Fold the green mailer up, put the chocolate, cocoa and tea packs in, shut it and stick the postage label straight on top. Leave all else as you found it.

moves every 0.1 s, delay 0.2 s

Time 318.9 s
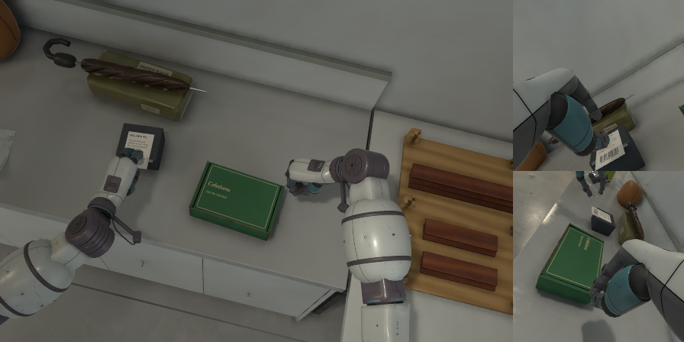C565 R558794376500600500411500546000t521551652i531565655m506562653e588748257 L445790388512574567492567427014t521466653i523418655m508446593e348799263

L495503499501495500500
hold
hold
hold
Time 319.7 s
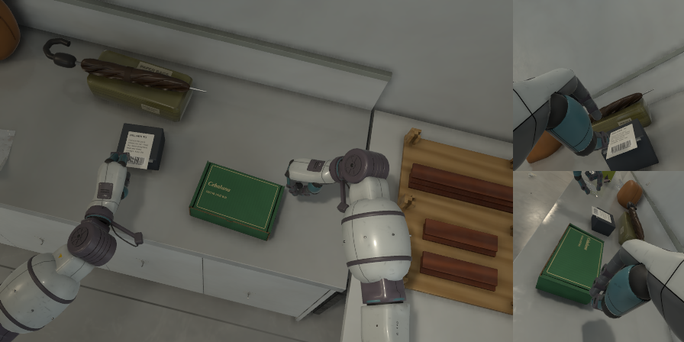C565 R558794376500600500411500546000t521549652i530564655m506563654e588748257 L441791387507572569501569428014t521466653i523418655m508446593e353802257

hold
hold
Rt501502499 L500516503503500499500t500499500i500501500e501502492
L500533505506500499500e505504483
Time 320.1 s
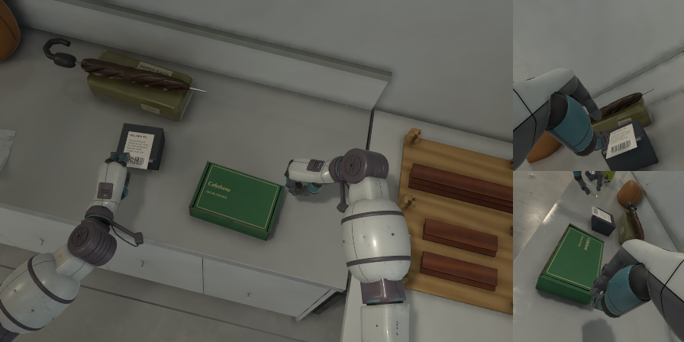C565 R558794376500600500411500546000t521550653i530564655m506563654e588748257 L441791387507572569501569428014t521466653i523418655m508446593e353802257

L500542506506500499500e509506478
L501537507506500499500e512506482
L501531508504500499500e511505490
L501522511e509503499
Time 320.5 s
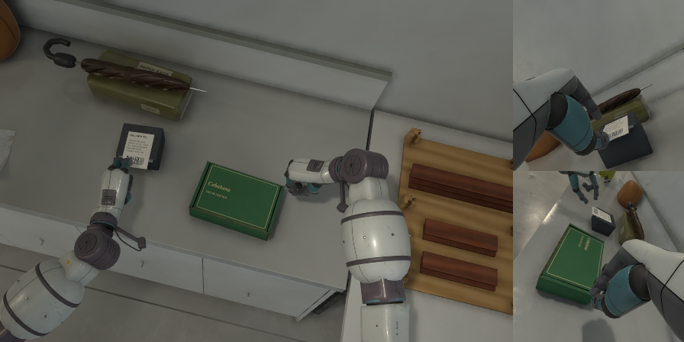C565 R558793376500600500411500546000t521550652i530564655m506563654e588747257 L441805390508566575502575434013t521465653i523419655m508446593e356804250

L502511515501500500500e508501507
Ri500497499 L502506518e507500512
L502505518500500500500e506500514
L502502517e505500514
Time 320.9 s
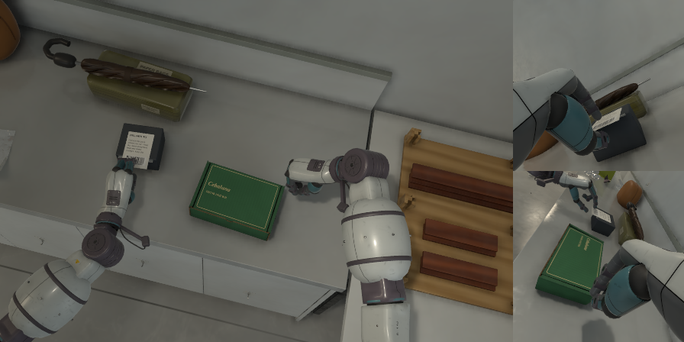C565 R558793376500600500411500546000t521550652i530564655m506563654e588747257 L442812396508564576502576435013t521465653i523419655m508446593e360805252

L502499511
L500500504
Rt501503500
Lt500498500i500502500
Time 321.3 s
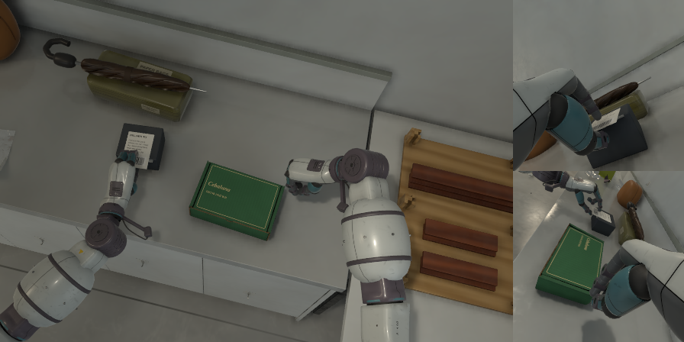C565 R558794376500600500411500546000t521549652i530564654m506563654e588748257 L442813401508564576502576435013t521465653i523419655m508446593e361805256

Lt500494500i500505500
Li500505500
Lt500495500i501506500
Lt500495500i501506500
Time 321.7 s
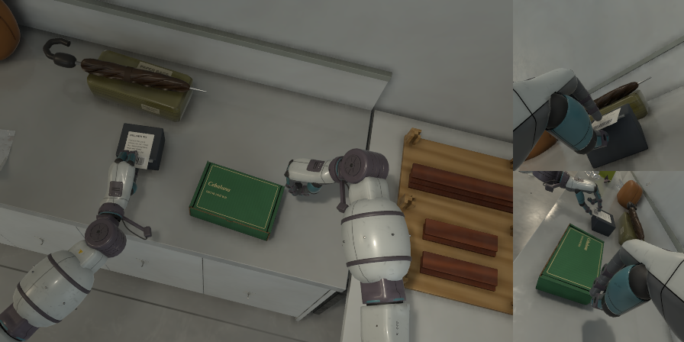C565 R558794376500600500411500546000t521550653i530564655m506563654e588748257 L442812401508564576502576435006t521461653i523423655m508446593e361805256

Rt501502499i500498499 Lt500495500i501506500
Lt500495500i501506500
Lt500495500i501506500
Lt500495500i500501500
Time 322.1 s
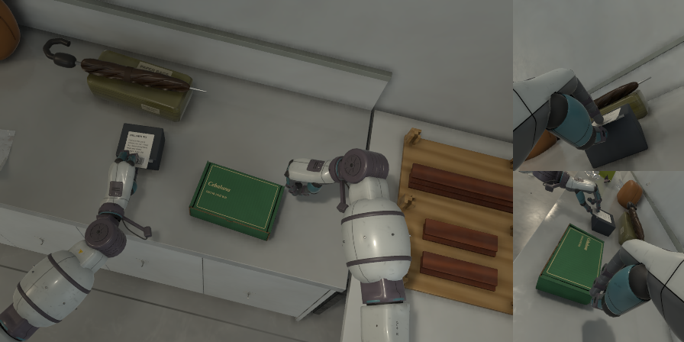C565 R558794376500600500411500546000t521550653i530564654m506563654e588748257 L442812401508564576502576435000t522456654i524429656m508446593e361805256

Lt500494499
Lt500497499i501507498
Lt500495498i501512497m500500498
L500501501t500493497i502515495m500501496
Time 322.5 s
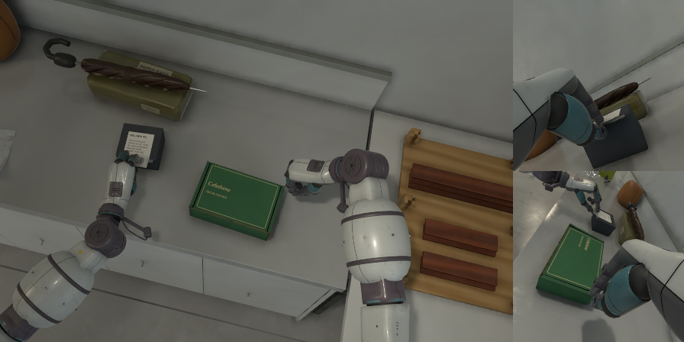C565 R558794376500600500411500546000t521550653i530564654m506563654e588748257 L442812400508564576502576435000t521452653i524429656m508446593e361805255

Lt501492497
Li502513496m500500496
Lm500500496
Lm500500496
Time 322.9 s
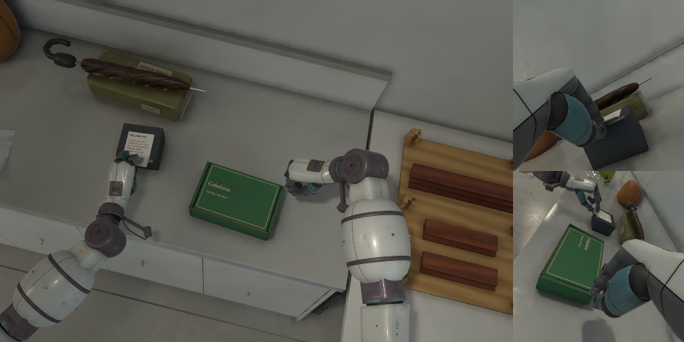C565 R558794376500600500411500546000t521550653i530564654m506563654e588748257 L442812401508564577503577436000t522450652i524431656m508446589e361805256

Lm500500496
Lm500500496
L500501500t500494498m500500496
L500491499
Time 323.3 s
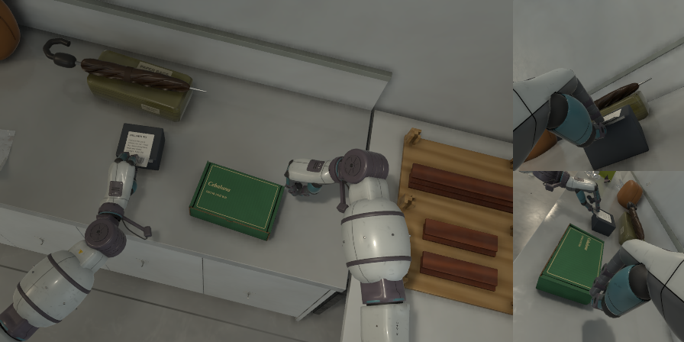C565 R558794376500600500411500546000t521550653i530564654m506563654e588748257 L442812401508564577503577436000t522450652i524431656m508446583e361805256

L500478498m500499497
L500463494e490496508
L501454491e489495511
L508454488e497497510
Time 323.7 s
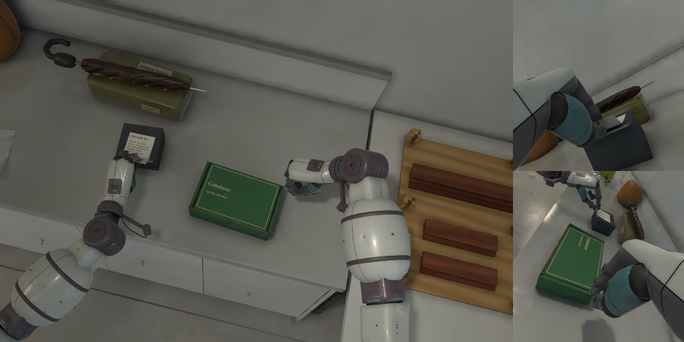C565 R558794376500600500411500546000t521550653i530564654m506563654e588748257 L442803400508564576503576436000t521450652i525435655m508445579e359804257

L518460486e508500509
L533473486500501499500e522504507
L545487488500502498500e533508505
L551495489500502498500e539509503
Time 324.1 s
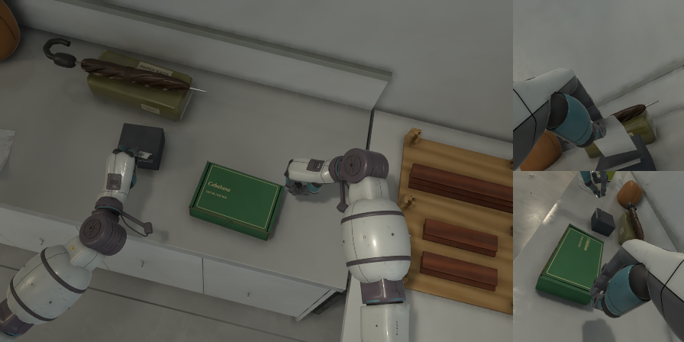C565 R557794376500600500411500546000t521550653i530564654m506563654e588747257 L450787394509564576503576435000t521451652i525435655m508445579e362804261

L551497489499502498500e540507503
L551498489499502498500e531502511
L550499488500502497500e522498521
L549500487500502497500e516495528
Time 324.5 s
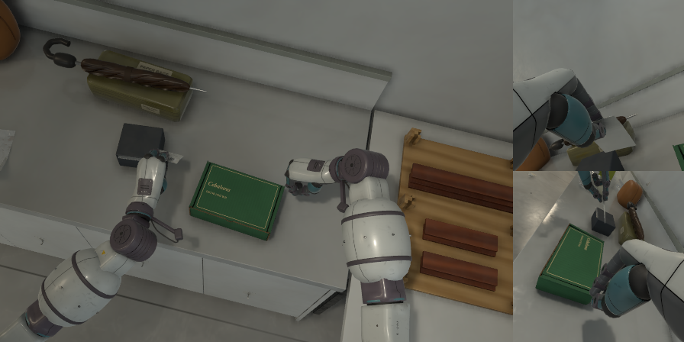C565 R558794376500600500411500546000t521550653i530564654m506563654e588747257 L472785390513565575503576435000t521451652i525435655m508445579e378807264

L550501486499503498500e516493531
L550500485499503498500e518491530
L549502484499503498500e520490529
L548502483499503498500t501493498m500499499e526494519
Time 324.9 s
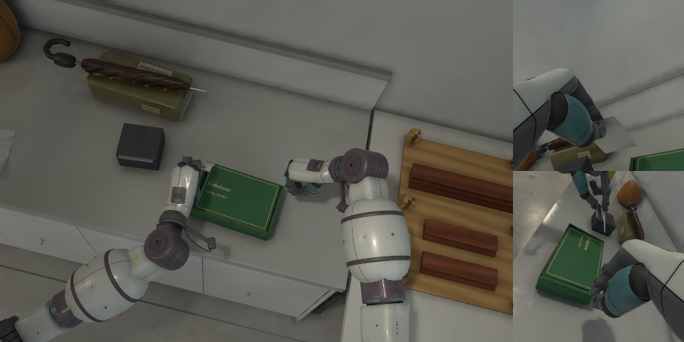C565 R558794376500600500411500546000t521550653i530564654m506563654e588747257 L493785385517564575504576435000t521451652i525435655m508445579e385804277

L548502483499503498500e534498507
L549502483498502497500e539500498
L546500484499502498500e537499497
L529500490
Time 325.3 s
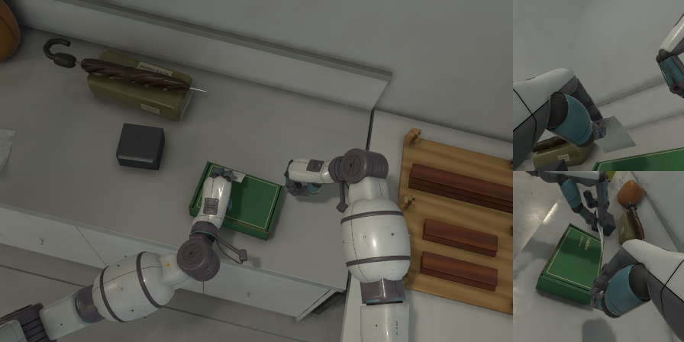C565 R557794376500600500411500546000t521550653i530564654m506563654e588748257 L514786378522564574504575434000t521450652i525435655m508444578e398802281

L510501496
L499500500500501499500
hold
L499500500
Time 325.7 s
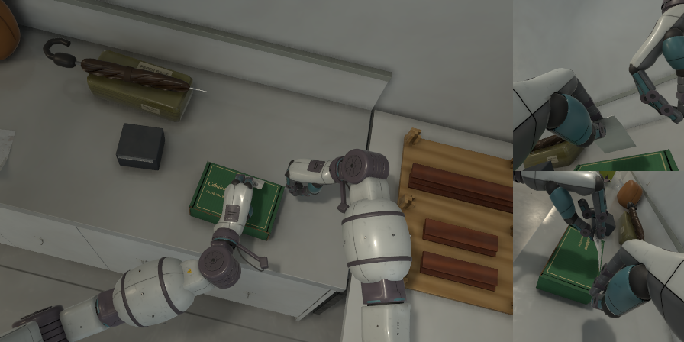C565 R558794376500600500411500546000t521550653i530564654m506563654e588748257 L522786376523564573504575434000t521450652i525435655m508444578e405802281

hold
hold
L500510500500501501500
L499520500501502502500
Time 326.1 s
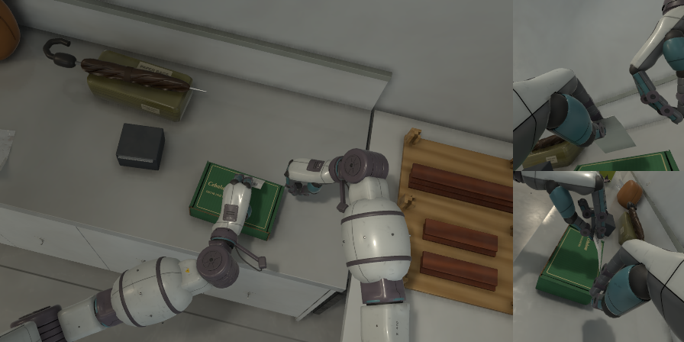C565 R558794376500600500411500546000t521550653i530564654m506563654e588748257 L522786376524564573504575433000t521450652i525435655m508444578e404802281

L498524495502502502500
L496523489502501500500e489503493
L495524484503500499500
L495524484504500499500
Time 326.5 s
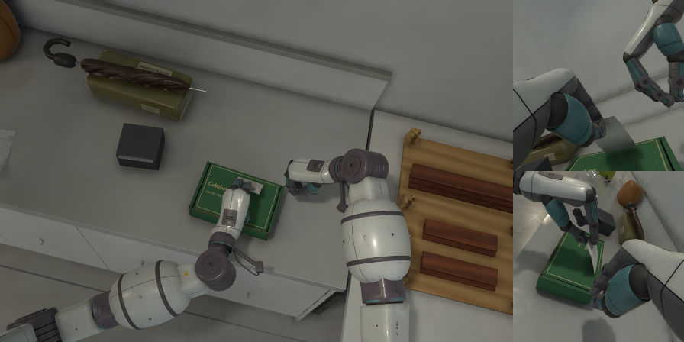C565 R557794376500600500411500546000t521550653i530564654m506563654e588748257 L521795374524563574501576435000t521450652i525435655m508444578e400803279

L496517490
L499506497
hold
hold
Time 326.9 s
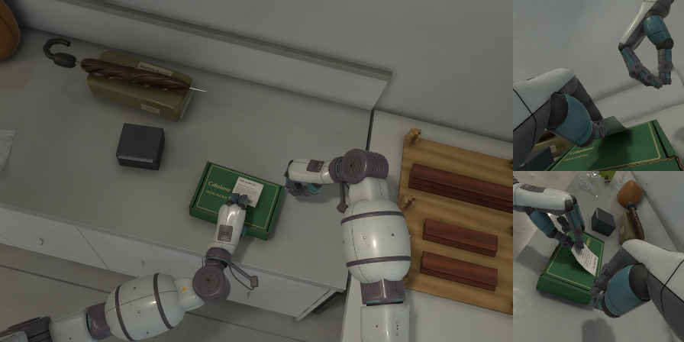C565 R558794376500600500411500546000t521550653i530564654m506563654e588748257 L520801370525560576502578438000t521450652i525435655m508444578e397805275

R481504506 L499504498
R461505512e490506512 L498507496
R450507515e487508516
R452506515 L498502499
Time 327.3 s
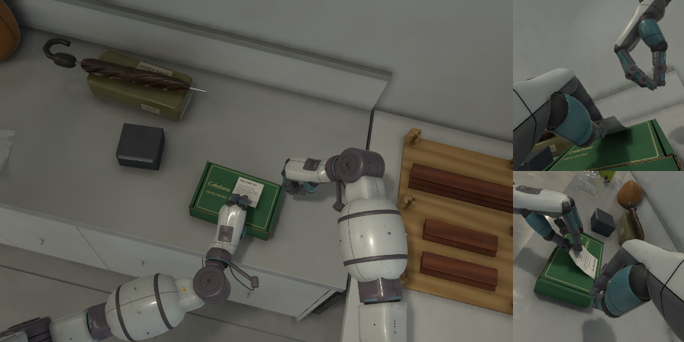C565 R550795378500600500411500546000t521550653i530564654m506563654e586749259 L520803368524560576502578438000t521450652i525435655m508444578e397805274

R453509514 L500500500
R456514513
R467526510
R480536506
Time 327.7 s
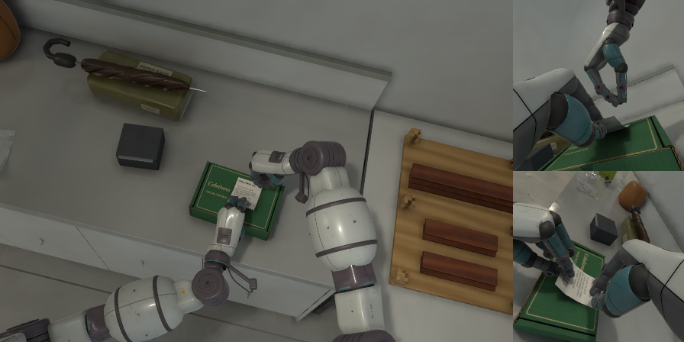C565 R530799384500600499411501546000t521550653i530564654m506563654e579753266 L520803368524560576502578438000t521450652i525435655m508444578e397805274

R492534503
R498523501 Lt501495499i501506498
R500511500501501500500 Lt500498499i500502499
R500508499t501507498i499494498m500498499 Lt500500499i500499500
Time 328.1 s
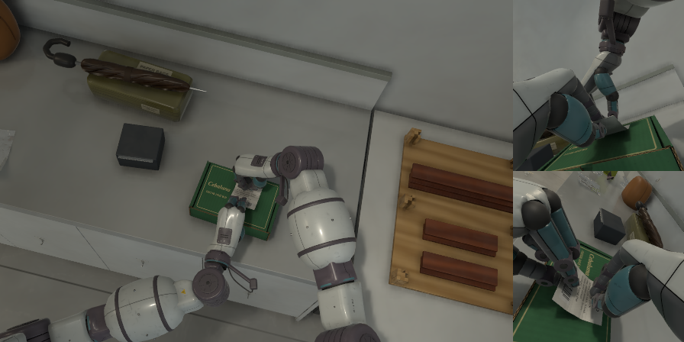C565 R524811385500600500411500546000t521550652i531564654m506563654e574758268 L520803368524560576502578438000t521451653i525435655m508444578e397805274

Rt503520493i498486495m500494497 Lt500501500
Rt505532486i498478490m501490495 Li500499500
Rt505533485i499478489m501491495 Lt501501500i500498500
Lt500502500i499496500
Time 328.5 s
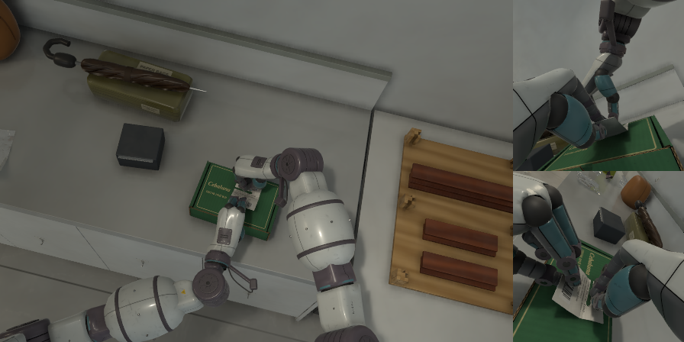C565 R524811385500600500412500547000t520552652i529563654m506561653e574758267 L520803368524560576502578438000t521453653i525434655m508444578e397805274

Rt506531485 Lt501508500i499491500m500501504
Lt501511500i499490500m500501505
Lt501511500m500501510
Lt501508500m500499506
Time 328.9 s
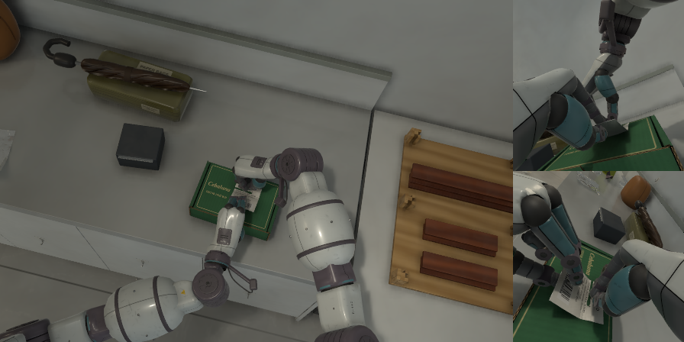C565 R524811385500600500412500547000t520553652i529562654m506560653e574759267 L519803368524560576502578438004t521460653i524426655m509445581e397805274

Lt502505500m500499505
Lt502502500m500500503
Lm500500503
Lt503499500m500500503
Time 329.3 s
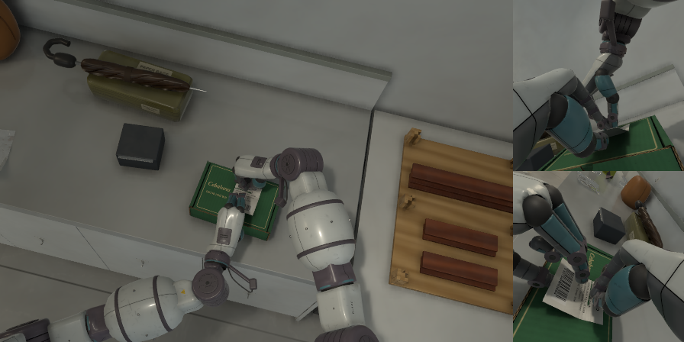C565 R524811385500600500412500547000t520553652i529562654m506560653e574759267 L519803368524560576502578438014t520467653i524422655m509445589e397805274

Lt503498500
Lt502497500m500500502
Lm500501502
Lt502497501m500501501
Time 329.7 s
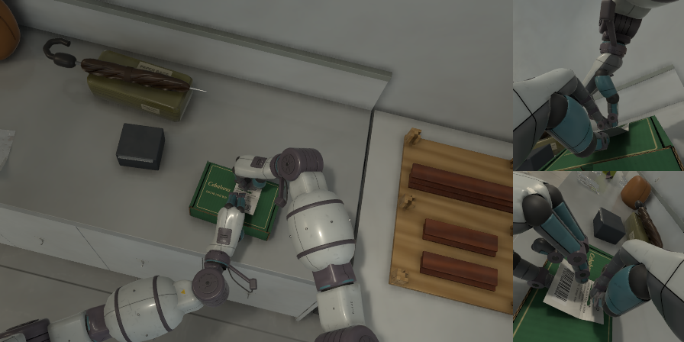C565 R524811385500600500412500547000t520553652i529562654m506560653e574759267 L519803368524560576502578438012t521466653i524422655m509445592e397805274

L500500500
L499500496
L497501491t501499500
L496501487
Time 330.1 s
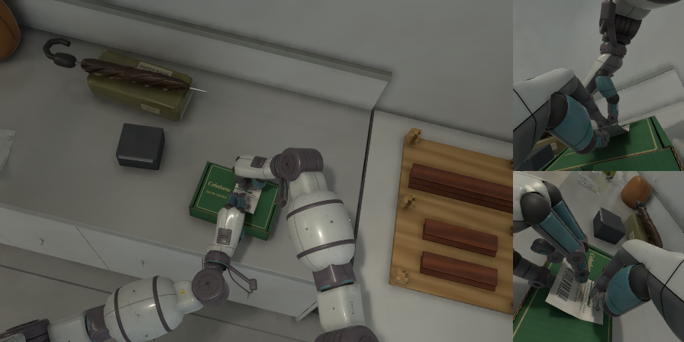C565 R524811385500600500412500547000t520553652i529562654m506560653e574759267 L519803368524560576502578438010t522464654i524422655m509446593e397805273

L496499484t500498499
L495498483e493502493
L494498481499501500500t499500499i499498500e490502493
L484494474497503502500t499504499i499495500e477502489
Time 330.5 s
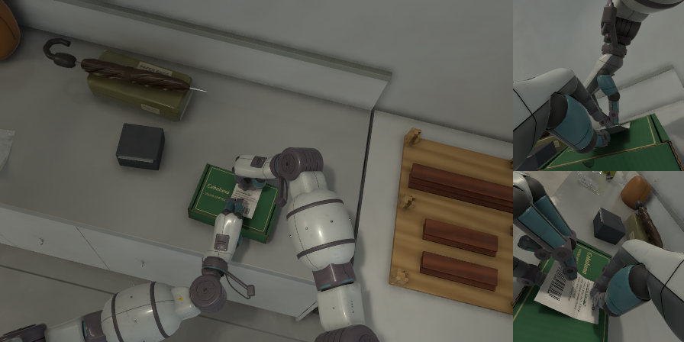C565 R524811385500600500412500547000t520553652i530562654m506560653e574759267 L518804363524560576502578438009t523463654i524422655m509446593e394806271

R502507500 L472490470494506505500t499509499i499492500e463502488
R501500499 L460484483492508507500t499512500i499490500e453497499
R499495496 L454481504492508507500t500512500i499489500e449491514
R494493482 L453478517492507507500t500507500i499492500e449484525
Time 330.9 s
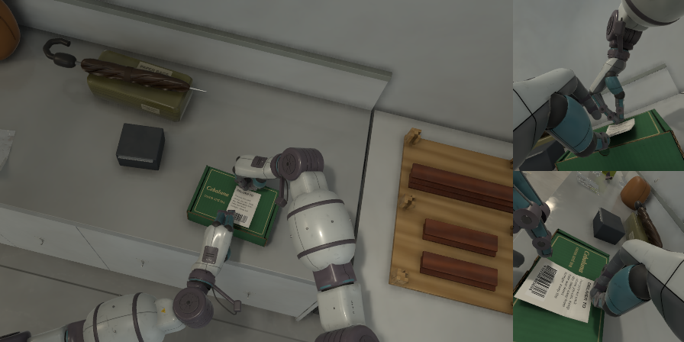C565 R524811385500600500412500547000t519553652i529562654m506561653e574759267 L507801352526567570493573433021t522471653i523415655m509446593e381806267

R489498468 L453479521492507507500t500502500e449479531
R491508472 L454481523492508507500e449474534
R496513487 L455484526492508508500e450470536
R500510499 L455485530492507507500e451464538
